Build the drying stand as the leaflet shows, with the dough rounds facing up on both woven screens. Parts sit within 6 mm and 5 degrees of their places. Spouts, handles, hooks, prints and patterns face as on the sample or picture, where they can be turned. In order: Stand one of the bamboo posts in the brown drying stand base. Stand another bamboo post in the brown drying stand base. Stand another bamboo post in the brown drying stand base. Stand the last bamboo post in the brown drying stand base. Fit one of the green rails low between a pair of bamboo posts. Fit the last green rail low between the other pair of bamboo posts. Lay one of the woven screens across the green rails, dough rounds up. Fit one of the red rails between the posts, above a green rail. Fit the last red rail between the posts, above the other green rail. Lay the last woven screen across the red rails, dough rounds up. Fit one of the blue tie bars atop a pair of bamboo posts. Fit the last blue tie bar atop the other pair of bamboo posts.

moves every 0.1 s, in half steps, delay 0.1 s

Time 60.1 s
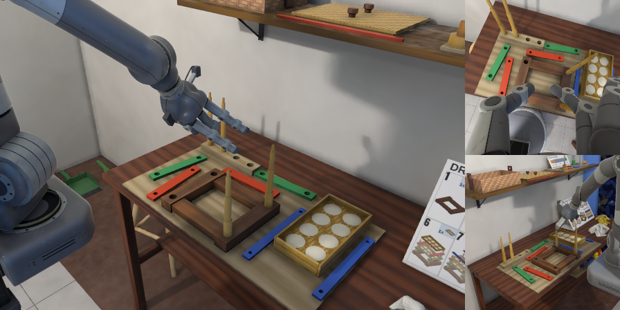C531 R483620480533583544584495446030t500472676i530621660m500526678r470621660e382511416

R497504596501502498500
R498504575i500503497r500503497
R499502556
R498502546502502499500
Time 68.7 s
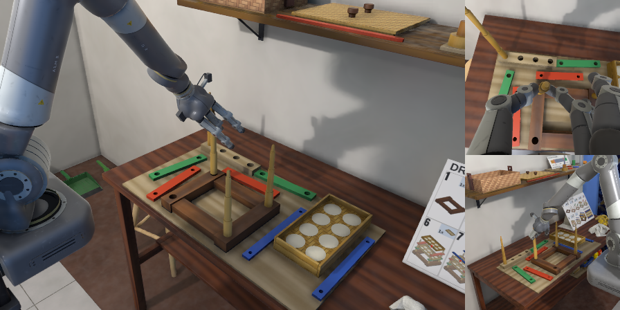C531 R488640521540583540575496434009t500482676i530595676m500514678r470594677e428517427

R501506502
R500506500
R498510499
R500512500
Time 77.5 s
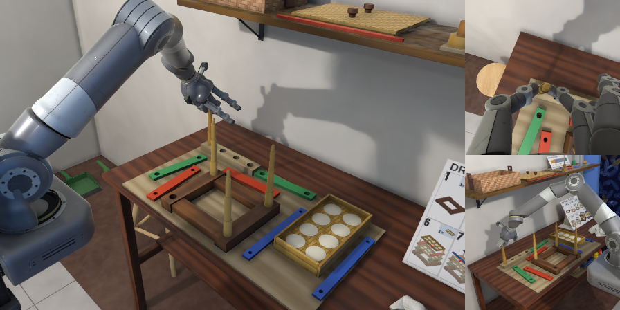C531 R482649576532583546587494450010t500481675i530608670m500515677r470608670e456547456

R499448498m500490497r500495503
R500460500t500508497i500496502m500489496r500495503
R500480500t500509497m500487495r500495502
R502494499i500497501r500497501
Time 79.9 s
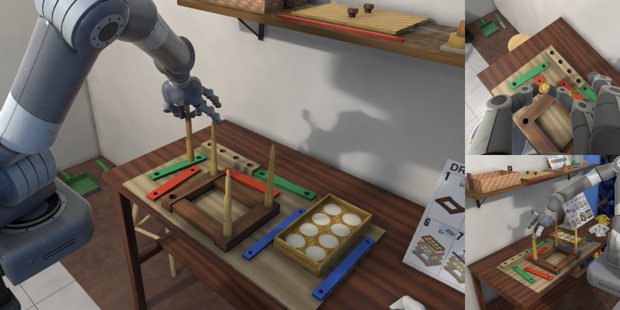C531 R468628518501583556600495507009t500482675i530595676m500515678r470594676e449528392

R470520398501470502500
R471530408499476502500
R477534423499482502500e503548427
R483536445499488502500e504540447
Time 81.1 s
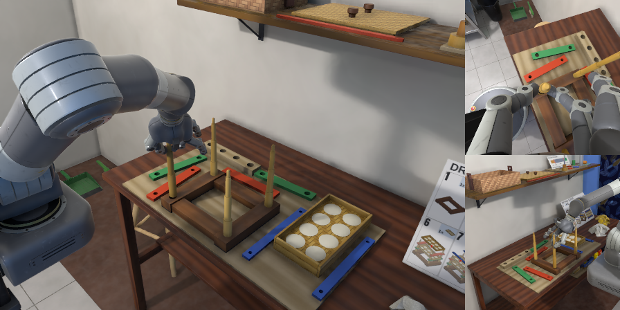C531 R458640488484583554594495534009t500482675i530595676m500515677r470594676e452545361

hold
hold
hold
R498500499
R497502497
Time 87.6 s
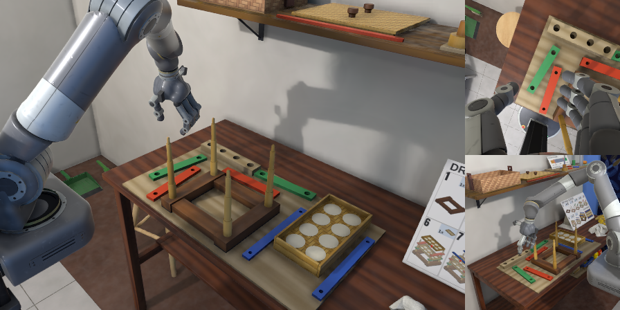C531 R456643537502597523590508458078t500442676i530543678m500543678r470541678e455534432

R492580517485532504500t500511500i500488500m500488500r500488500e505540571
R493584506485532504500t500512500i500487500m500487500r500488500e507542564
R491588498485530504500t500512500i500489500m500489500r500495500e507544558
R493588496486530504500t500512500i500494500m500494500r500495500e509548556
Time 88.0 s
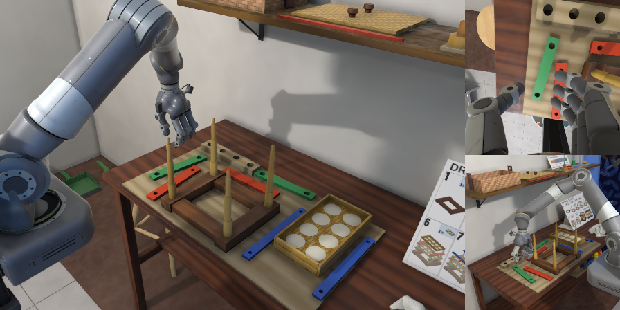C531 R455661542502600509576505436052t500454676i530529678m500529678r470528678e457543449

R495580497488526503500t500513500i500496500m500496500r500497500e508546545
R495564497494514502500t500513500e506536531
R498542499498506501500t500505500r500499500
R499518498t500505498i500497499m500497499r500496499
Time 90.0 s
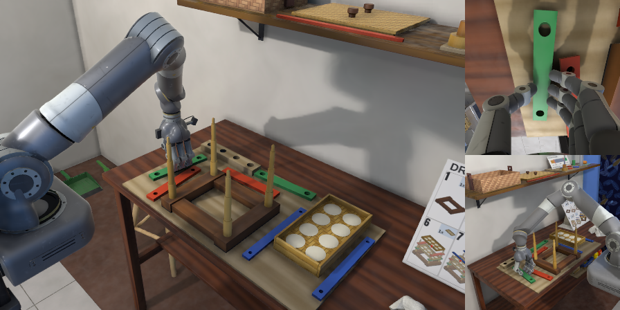C531 R453686541500600500563500422018t500478676i530520678m500520678r470520678e460557462

Rt500505500i500496500m500496500r500495500
Rt500505500i500495500m500496500r500495500
Rt500500499i500501500m500501500r500494500
Rt500502499i500499499m500499499r500498499
Rt500507497i500496498m500496498r500496498
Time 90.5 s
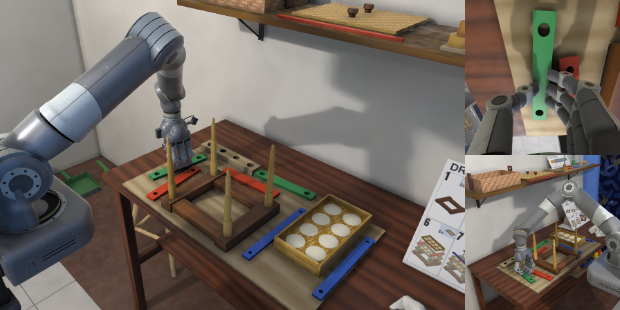C531 R453686541500600500563500422012t500481676i530517678m500517678r470516679e460557462

Rt500513495i500493498m500493498r500493497
Rt500517493i500491497m500491497r500491496
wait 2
R500492500
R500480500
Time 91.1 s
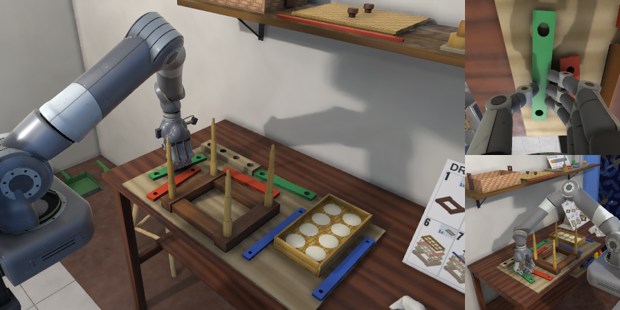C531 R453686541500600500563500422012t500481676i530516678m500516678r470516678e460557462

R500462500
R500452500e496478485
R500462500
R500482500
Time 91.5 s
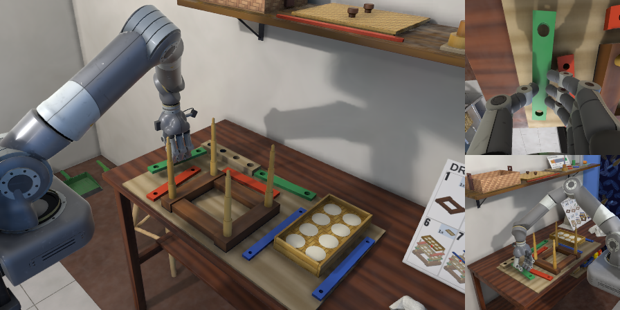C531 R453677541500600500563500422012t500481676i530516678m500516678r470516678e459553459

R500494500
hold
hold
hold
R502478493
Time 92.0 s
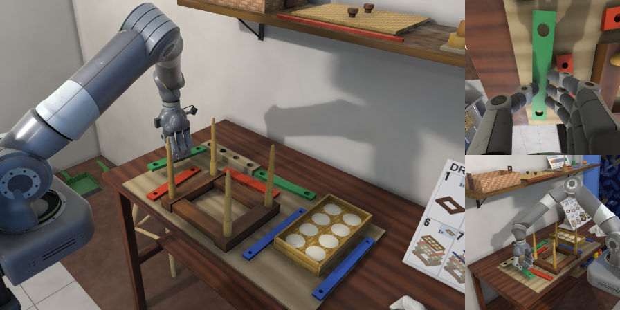C531 R453676541500600500563500422012t500481676i530516678m500516678r470516678e459552458

R504454484
R509432473500498500500
R511418466500496500500e490452447
R514412459e486450440
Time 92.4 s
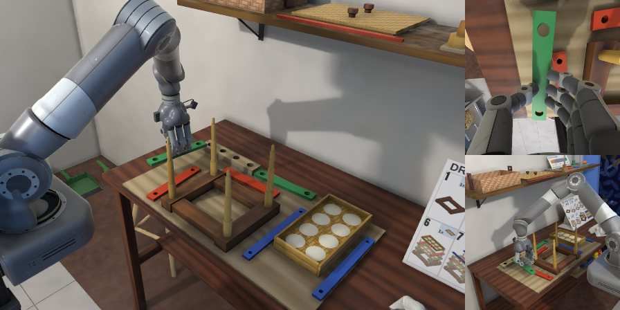C531 R454667537500600501563500422012t500481676i530516678m500516678r470516678e457546453

R513408457498496501500e477448440
R513408457498496501500e474448441
R516408458498496501500e470452442
R518410454498496501500e467456440
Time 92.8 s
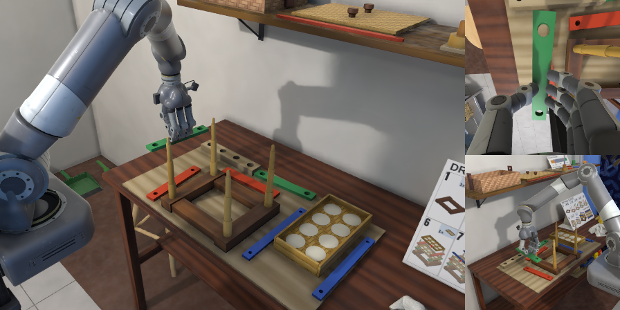C531 R457647528500600501565500424012t500481676i530516678m500516678r470516678e452534439

R521414449498494501500e465458439
R530424442498492501500
R537436436498492501500
R542452435499494502500
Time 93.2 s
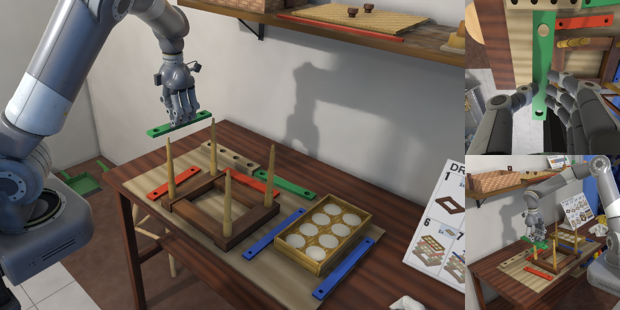C531 R462628517501600500569500427012t500481676i530516678m500516678r470516678e444524426

R541466439499494502500e479482454
R533482454498496501500e489490468
R523498471
R509518489500498500500
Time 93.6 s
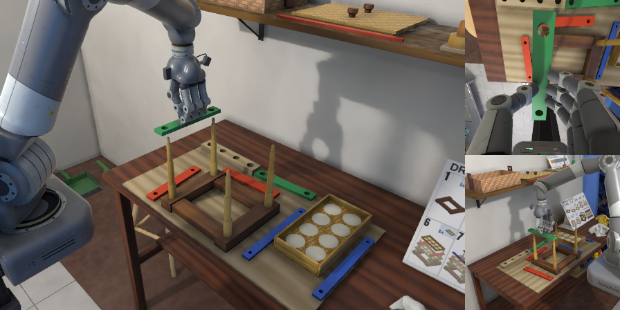C531 R470620504500600500572500430012t500481676i530516678m500516678r470516678e438520416

R503536497
R500548500
R500552500
R500552500e527516507
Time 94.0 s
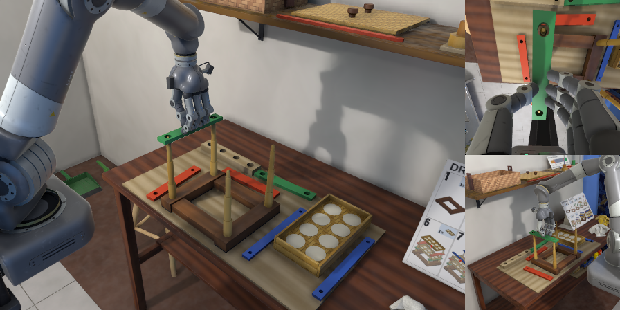C531 R471627502500600500573500431012t500481676i530516678m500516678r470516678e441521416

R500552500e527518507
R501548498e521514509
R500538500e517512508
R498522501499500498500e512508505
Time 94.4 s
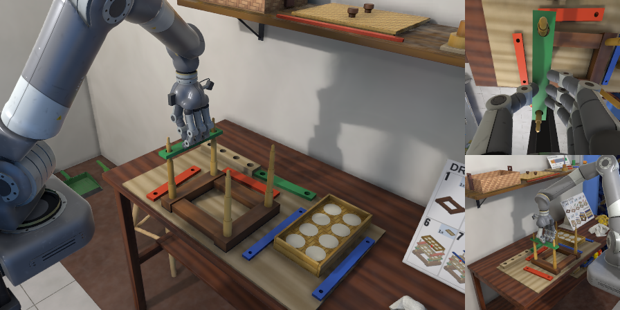C531 R471639502500600500572500431012t500481676i530516678m500516678r470516678e446525418

R500510500e505504503
R500502500
hold
hold
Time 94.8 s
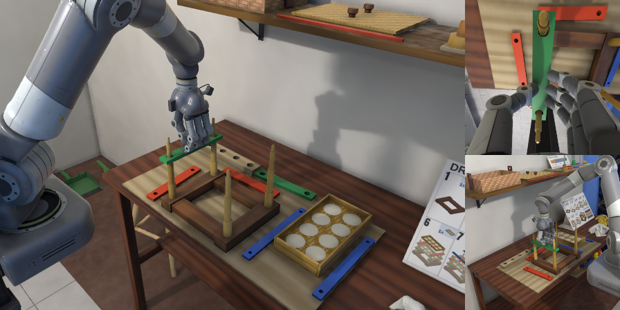C531 R471642502500600500572500431012t500481676i530516678m500516678r470516678e448526419

R500502500
R500504500
R500506500
R500508500
R500510500
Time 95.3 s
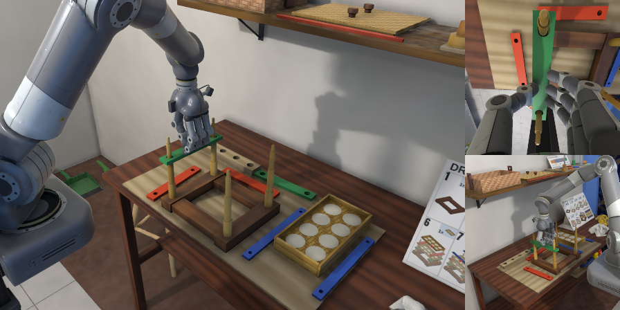C531 R471643502500600500572500431012t500481676i530516678m500516678r470516678e448526419

R500512500
hold
hold
hold
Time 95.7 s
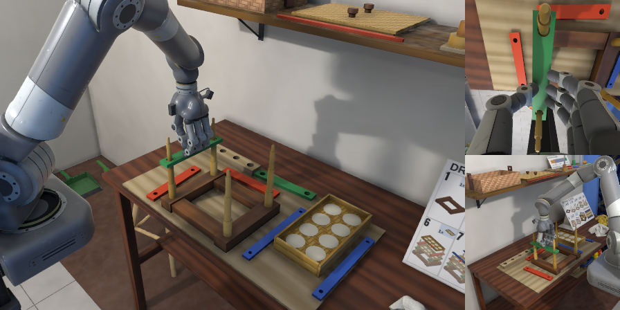C531 R471646502500600500572500431012t500481676i530516678m500516678r470516678e449527420

R500522500
R500544500
R500554500502500499500
R500554500
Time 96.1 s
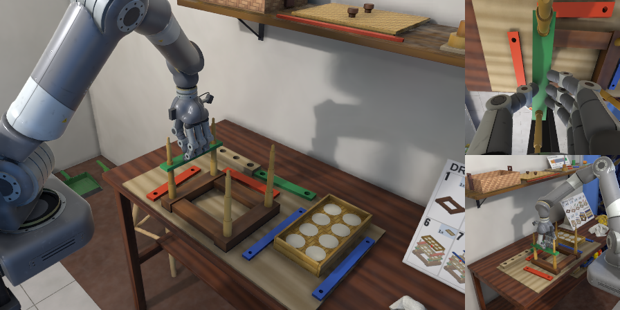C531 R471650502500600500572500431012t500481676i530516678m500516678r470516678e451529421

R500548500e526522512
R498538501
R499526498
R499516498
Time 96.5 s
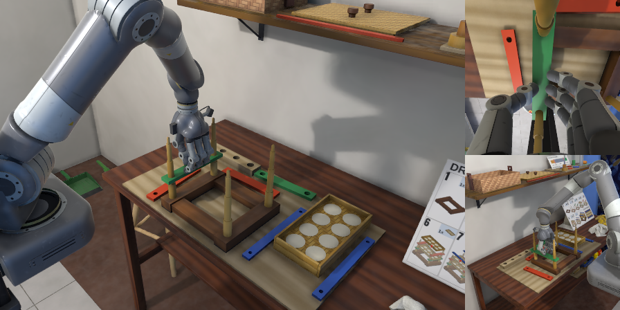C531 R471661502500600500573500431012t500481676i530516678m500516678r470516678e457533424

R500508500
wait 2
Rt500515494i500493497m500493497r500492497
Rt500507497i500498499m500498499r500498499
Rt500498499i500504500m500504500r500504500
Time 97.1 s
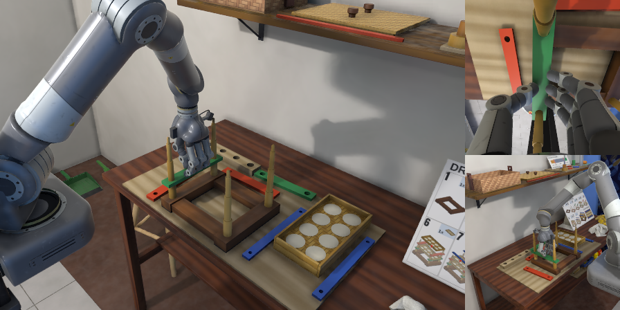C531 R471663502501600501572500431012t500481676i530516678m500516678r470516678e457534425

Rt500495500i500506500m500506500r500506500
Rt500494500i500506500m500506500r500506500
Ri500503500m500504500r500504500
Rt500498500m500501500
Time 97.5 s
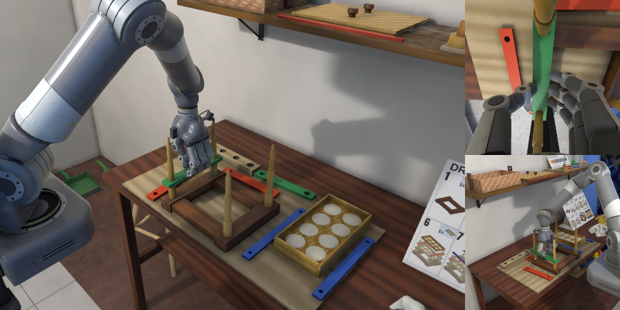C531 R471663502501600501572500431021t500477676i530522678m500522678r470521678e457534425

hold
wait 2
R504478499500504500500
R511456495500510500500
R524450487500520500500
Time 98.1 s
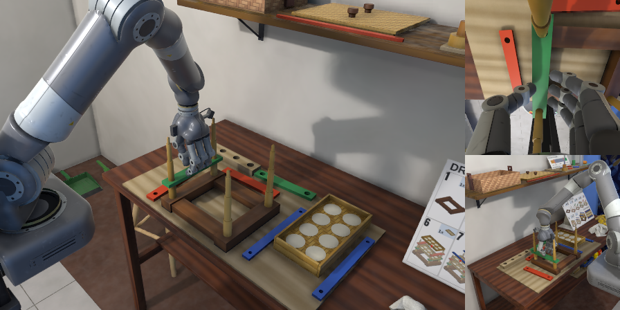C531 R472660502501600501571500429023t500476676i530522678m500522678r470522678e456533424

R537456482500530500500
R545462484501536502500e492490479
R550468484501538502500e500496485
R553474490500536500500e503500495
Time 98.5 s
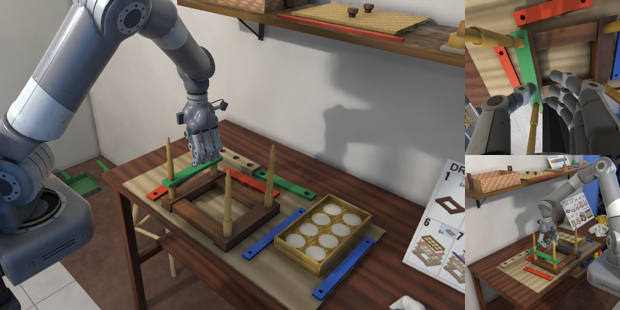C531 R480651499500600501552501415023t500476676i530522678m500522678r470522678e452529420

R555480496498536501500e507506502
R559488503498536501500
R563498510500536500500
R567508517500536500500
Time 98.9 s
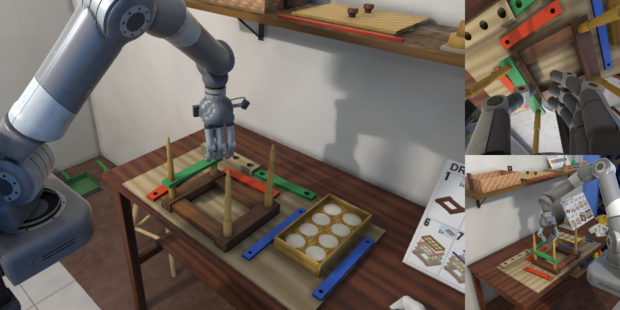C531 R493647498500600500526500403023t500476676i530522678m500522678r470522678e454530420

R571518524500534500500
R579530532499534498500e545550537
R583538540499536498500e549560543
R586542543501536498500e547568550
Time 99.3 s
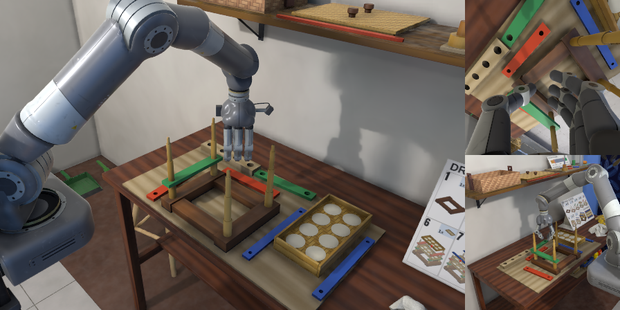C531 R510652504500600500499500400023t500476676i530522678m500522678r470522678e462539426

R587544545501536498500e542574555
R587544545501538498500e539580558
R587544545501538498500
R576548537501536498500
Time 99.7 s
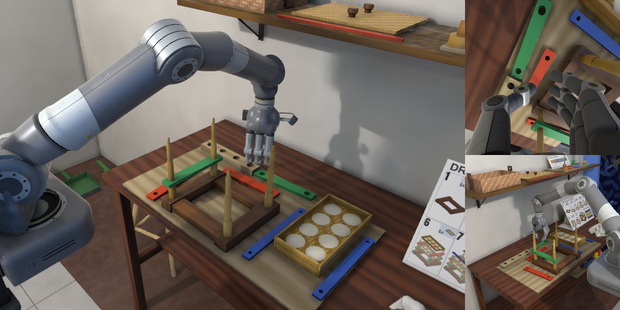C531 R529661513499600500470499405023t500476676i530522678m500522678r470522678e472555438

R564550528501536498500
R553552519501536498500
R543554513501534498500
R527552507501524498500
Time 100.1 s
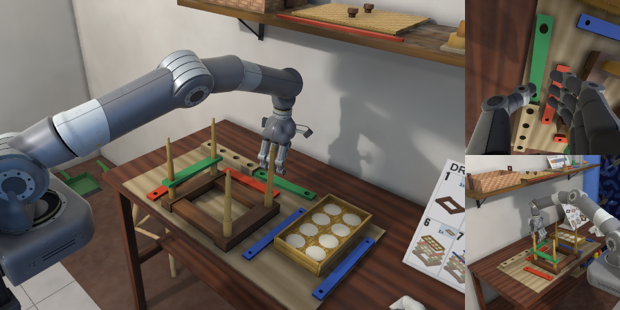C531 R543673519500600500445499416023t500476676i530522678m500522678r470522678e477574450

R513544503499512498500
R506526500
R502510501502500499500
R500500500502500499500
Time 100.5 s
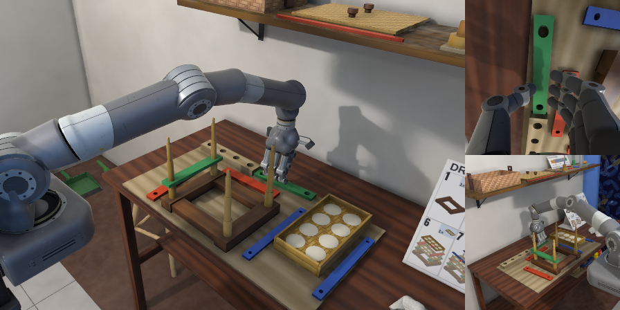C531 R546681519500600499438500421023t500476676i530522678m500522678r470522678e478583454

hold
hold
hold
R500510500
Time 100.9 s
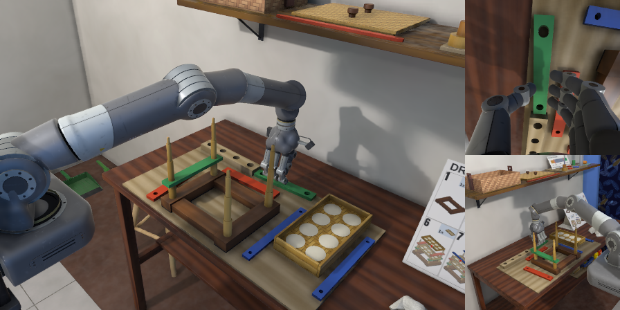C531 R546681519500600500438500422023t500476676i530522678m500522678r470522678e478583453

R501520502
R501524502
R500520500
R500512500
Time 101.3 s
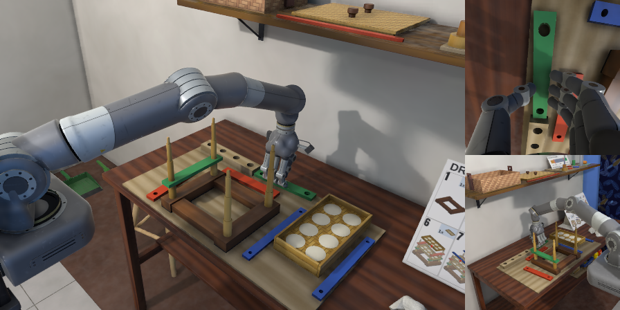C531 R546685520500600500438500421023t500476676i530522678m500522678r470522678e479585454

hold
hold
Rt500504500i500496500m500496500r500496500
Rt500505500i500495500r500495500
Rm500496500r500495500
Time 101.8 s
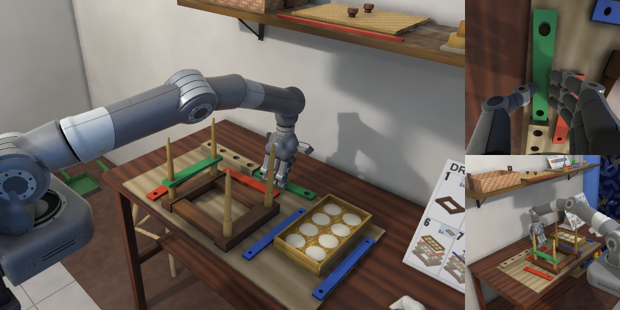C531 R546686520500600500438500422020t500477676i530521678m500521678r470521678e479586454

Rt500505500i500495500m500495500r500494500
Rt500505500i500495500r500494500
Rt500505500i500495500m500496500r500494500
R500502500t500500499i500498500m500501500r500493499
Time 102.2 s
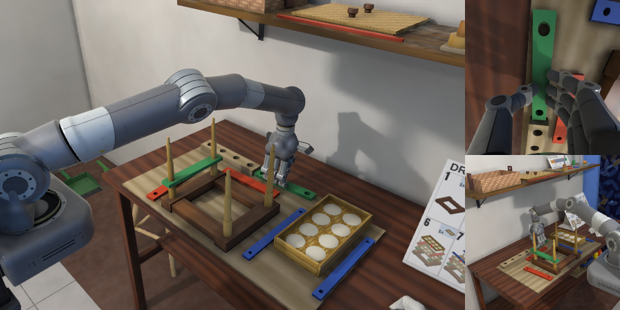C531 R546686520500600500438500422012t500481676i530516679m500516678r470517679e479586454

Rt500500499i500499499r500497499
Rt500507497i500496498m500497499r500495498
Rt500514495i500493497m500493498r500493497
Rt500518493i500491497m500491497r500491496
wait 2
R500492500
R500480500e502490493
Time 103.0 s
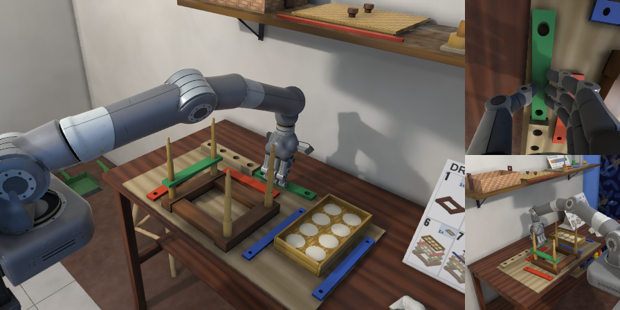C531 R546686520500600500438500422012t500480676i530516678m500516678r470515679e479586454

R500462500
R500452500
R498462501
R498480501
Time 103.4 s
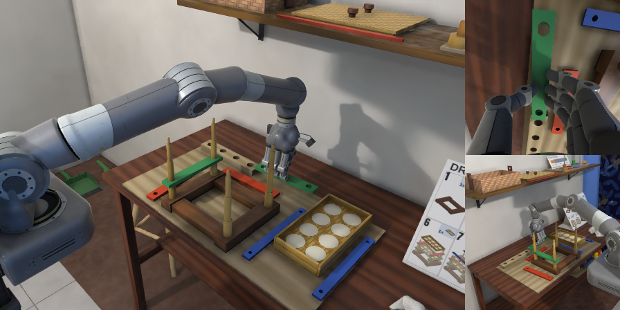C531 R546677520500600500438500422012t500480676i530516678m500516678r470515679e478582453

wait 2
R500500500
hold
R499496498
R493484496500496500500
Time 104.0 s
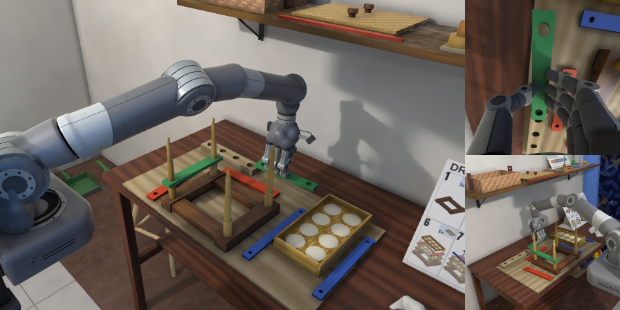C531 R546676520500600500438500421012t500480676i530516678m500516678r470515679e478580453

R485468490500492500500
R471450479500482500500
R458440466500474500500
R446432461500468500500e480410441
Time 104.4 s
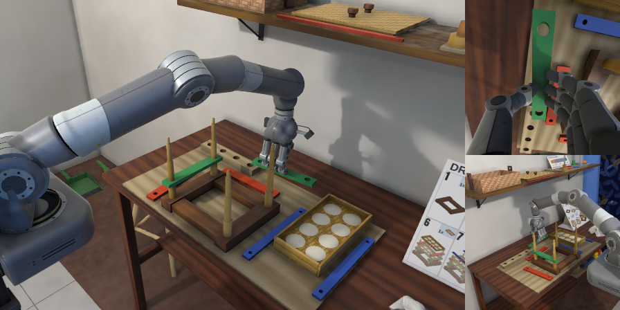C531 R542670517500600500444500417012t500480676i530516678m500516678r470515679e477572449

R441426458500464500500e475414438
R440424456498464501500e468418442
R440424456499464502500
R443424457499464502500
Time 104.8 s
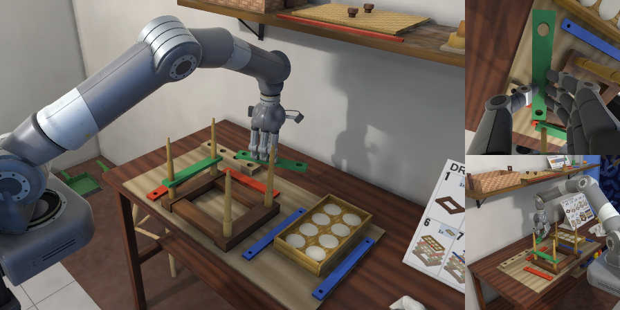C531 R530654508501600500468501405012t500480676i530516678m500516678r470515679e471551435

R449424456499464502500
R456422454499464502500
R466420451499464502500e458450451
R476416451499464502500e460458453
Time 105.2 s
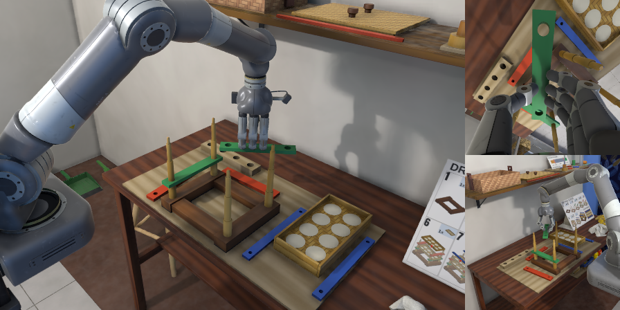C531 R518637498501600500495500400012t500480676i530516678m500516678r470515679e460536424

R486414448499464502500
R494412448499464502500
R500414448501464502500
R504428447501466502500
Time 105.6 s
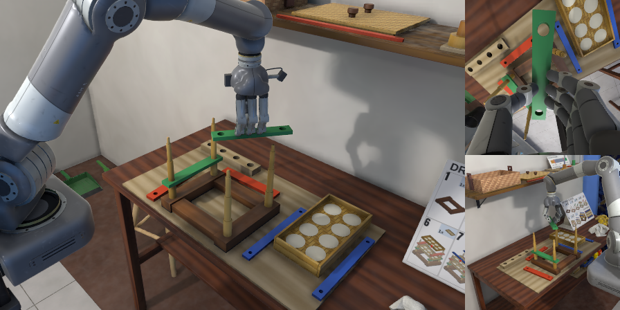C531 R514618487501600500523500403012t500480676i530516678m500516678r470515679e450526415

R506448447498466501500e478486471
R505480449498466501500
R504508447499466502500
R502532448501466502500
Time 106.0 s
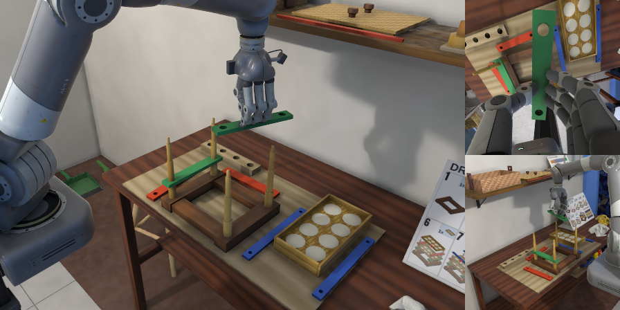C531 R515608475501600500548500412012t500480676i530516678m500516678r470515679e443522408

R502548448500466500500
R500550452500472500500
R500544463500478500500
R501542479498488501500e512508484
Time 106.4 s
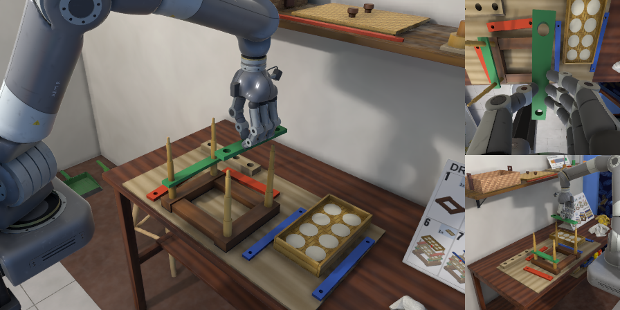C531 R515617464500600500568500427012t500480676i530516678m500516678r470515679e441522402

R500544494498496501500
R501550502
R499552502
R500554500
